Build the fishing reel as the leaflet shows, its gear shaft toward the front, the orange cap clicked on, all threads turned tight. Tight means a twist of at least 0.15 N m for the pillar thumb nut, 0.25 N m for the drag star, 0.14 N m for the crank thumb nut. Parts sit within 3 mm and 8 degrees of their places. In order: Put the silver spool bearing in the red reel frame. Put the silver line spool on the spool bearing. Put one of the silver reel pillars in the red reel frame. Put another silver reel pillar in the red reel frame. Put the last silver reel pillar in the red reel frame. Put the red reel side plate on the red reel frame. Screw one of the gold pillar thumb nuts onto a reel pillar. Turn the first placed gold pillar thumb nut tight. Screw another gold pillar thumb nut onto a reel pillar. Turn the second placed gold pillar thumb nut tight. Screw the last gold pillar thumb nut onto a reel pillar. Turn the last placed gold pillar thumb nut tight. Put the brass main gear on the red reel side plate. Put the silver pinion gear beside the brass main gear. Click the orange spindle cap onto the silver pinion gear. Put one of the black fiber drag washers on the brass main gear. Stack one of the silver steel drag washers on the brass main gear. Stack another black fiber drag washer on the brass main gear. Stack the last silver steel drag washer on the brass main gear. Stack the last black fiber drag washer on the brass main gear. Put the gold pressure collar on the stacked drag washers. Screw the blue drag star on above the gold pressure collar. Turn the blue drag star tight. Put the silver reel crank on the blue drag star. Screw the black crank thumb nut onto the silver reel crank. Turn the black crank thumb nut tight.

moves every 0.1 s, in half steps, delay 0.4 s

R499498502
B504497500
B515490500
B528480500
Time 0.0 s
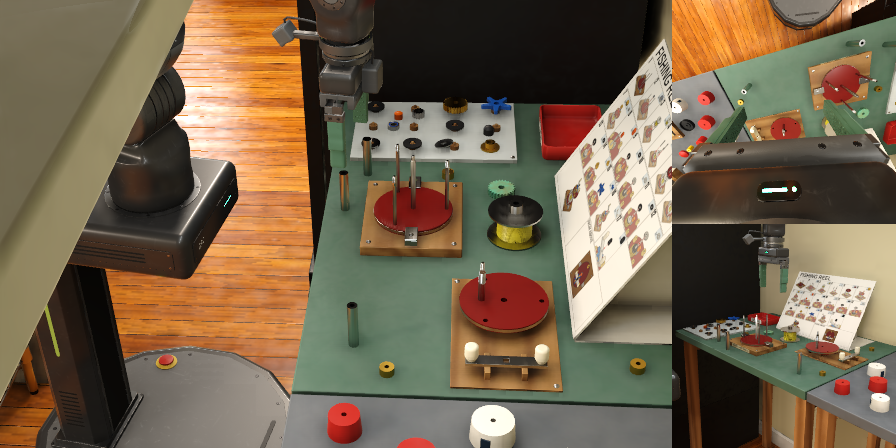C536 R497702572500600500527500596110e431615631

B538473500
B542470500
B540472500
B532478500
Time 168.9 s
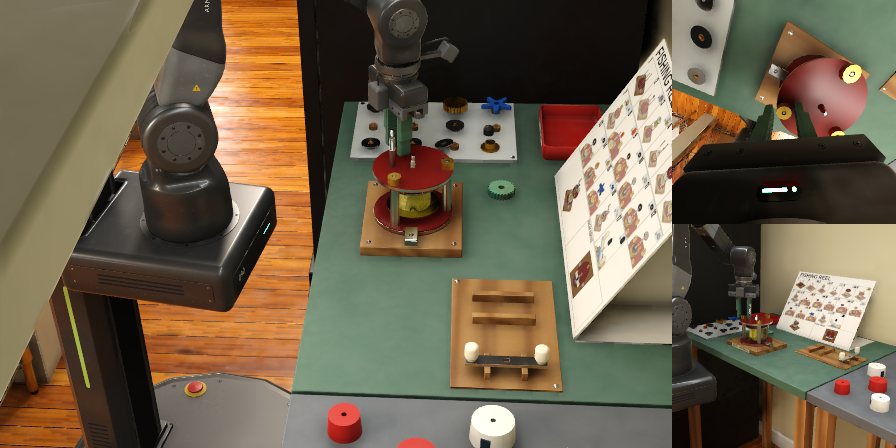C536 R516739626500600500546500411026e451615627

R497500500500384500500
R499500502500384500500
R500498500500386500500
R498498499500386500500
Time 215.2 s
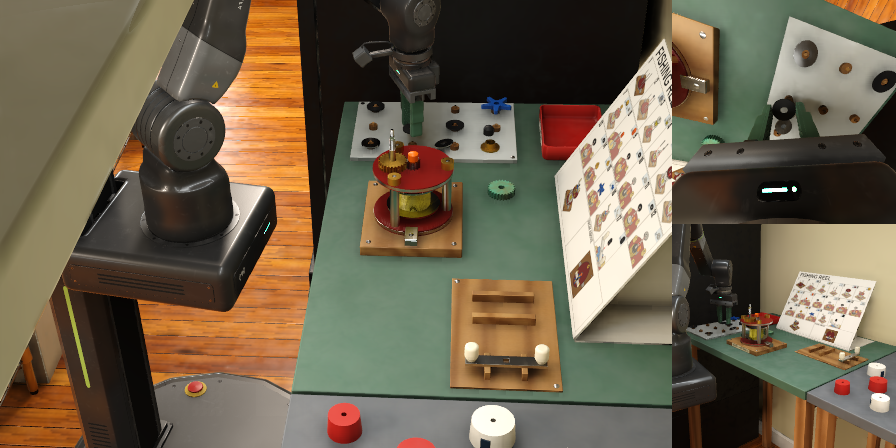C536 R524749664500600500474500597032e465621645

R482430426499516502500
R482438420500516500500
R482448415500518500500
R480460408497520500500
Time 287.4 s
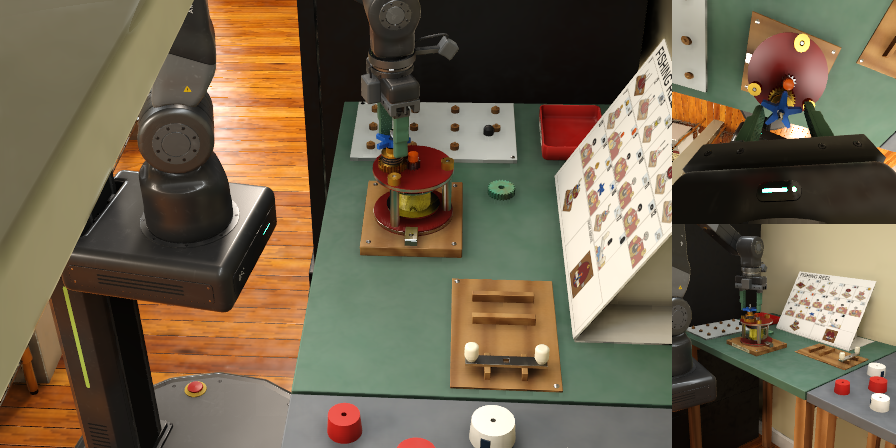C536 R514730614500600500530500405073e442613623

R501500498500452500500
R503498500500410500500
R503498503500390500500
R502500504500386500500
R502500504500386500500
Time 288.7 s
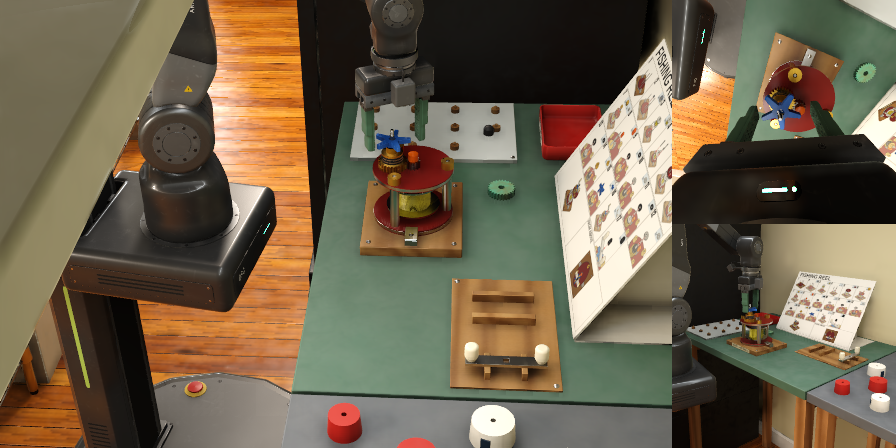C536 R514729616500600500586500551073e442613623

R494498500502386501500
R494498500502386501500
R496500499500386500500
R495500496500386500500
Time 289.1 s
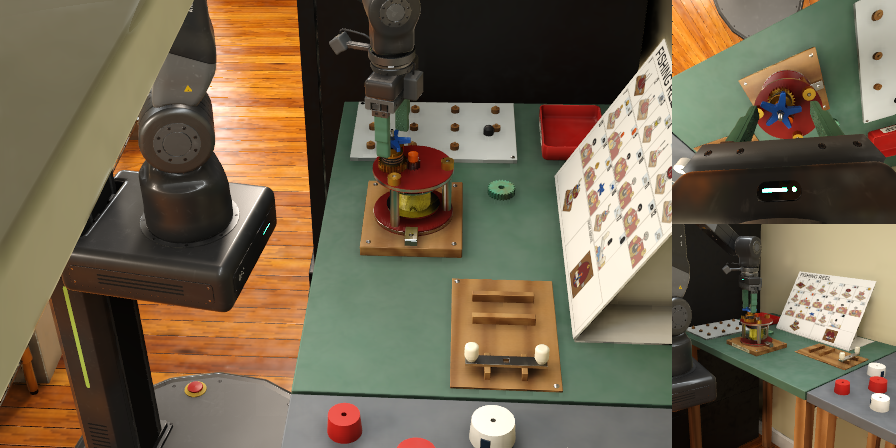C536 R514730616500600500519500598073e441613623

R495500496500386500500
R497500497500386500500
R497500497500386500500
R498498496500386500500
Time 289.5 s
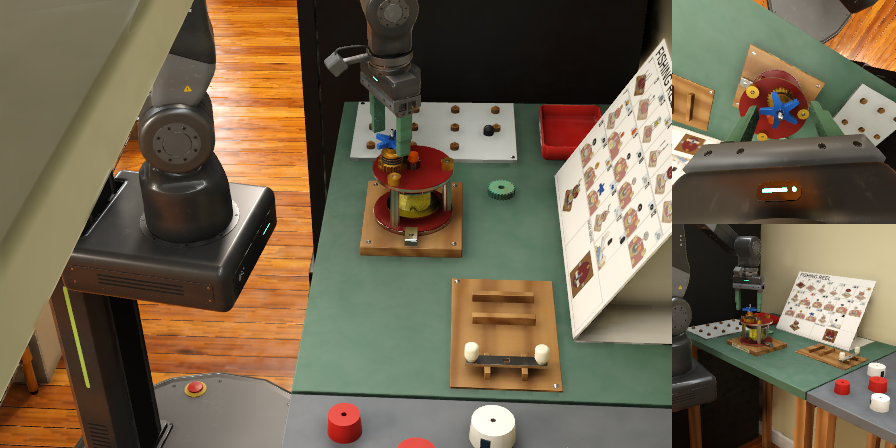C536 R513729616500600500440500580073e441613623

R500498494500386500500
R500500494500386500500
R500500494500394500500
R500500497500434500500
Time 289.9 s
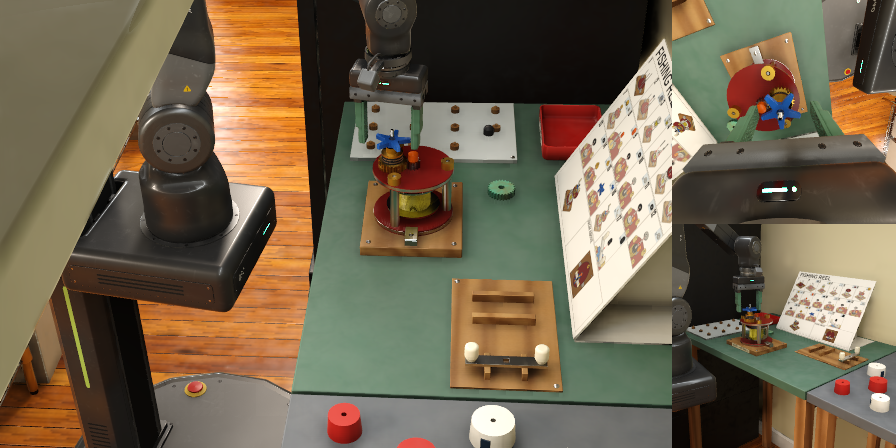C536 R512729615500600500400500508073e440613623

R500500500500476500500
R500500500500496500500
hold
hold
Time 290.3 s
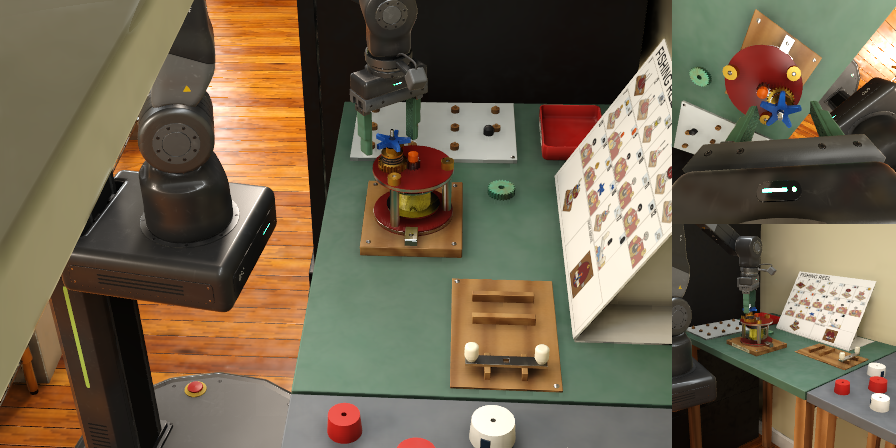C536 R512729614500600500418500442073e440613622

R498498499500500500460
R498498499500500500460
R500500500500500500460
R499500502500500500460
R499500502500500500460
R497500500500500500490
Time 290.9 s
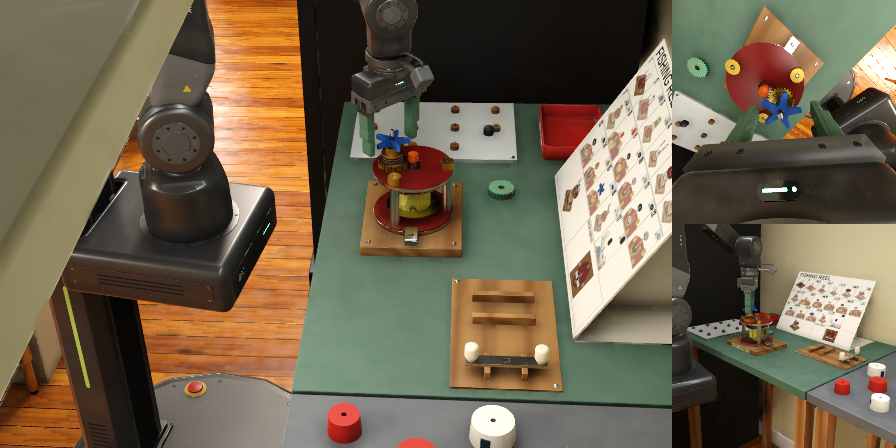C536 R512729614500600500420500441073e440613622

R499500502500508500490
R499500502500546500490
R497500503500588500500
R499500504500610500500
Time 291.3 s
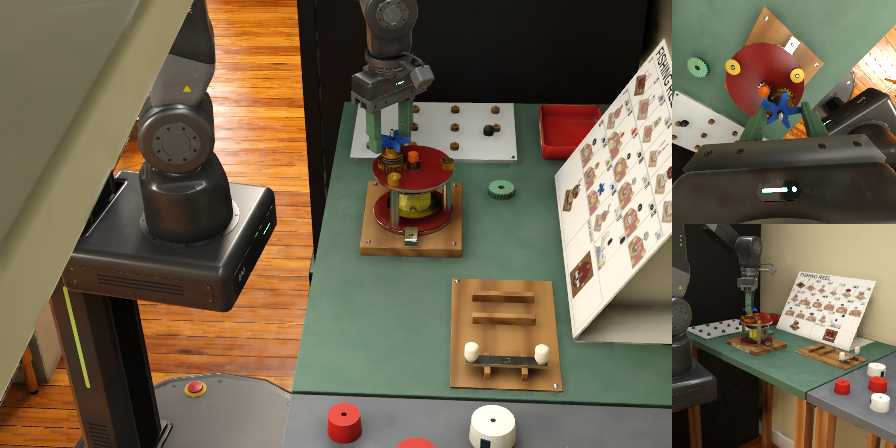C536 R512729614500600500420500440048e441613622

R499500504500614500500
R499500504500614500500
R502500504500614500500
R502500504498614499500
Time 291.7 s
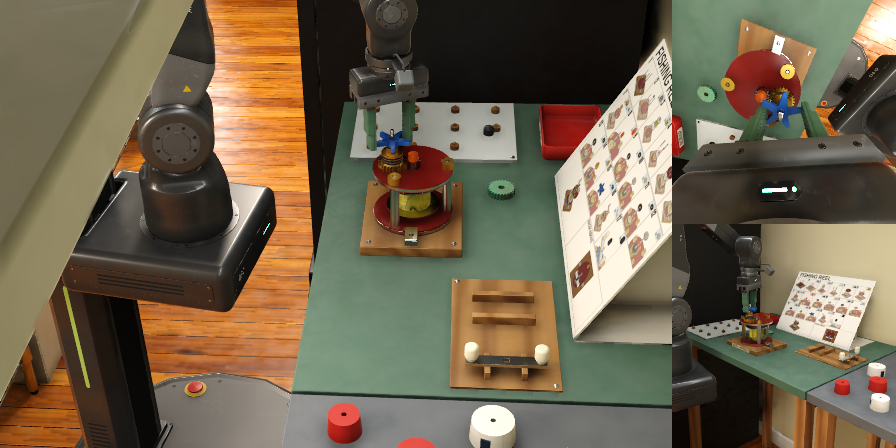C536 R512729615500600500401500490048e440613623

R502500504498614499500
R503500503500614500500
R503500503500614500500
R503500500498614499500
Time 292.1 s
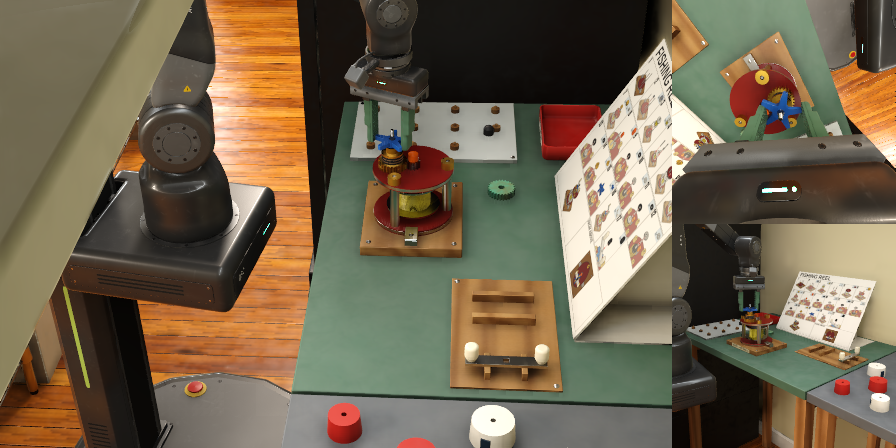C536 R513729616500600500426500567048e441613623

R503500500498614499500
R504500498500614500500
R503500497499614502500
R503500497499614502500
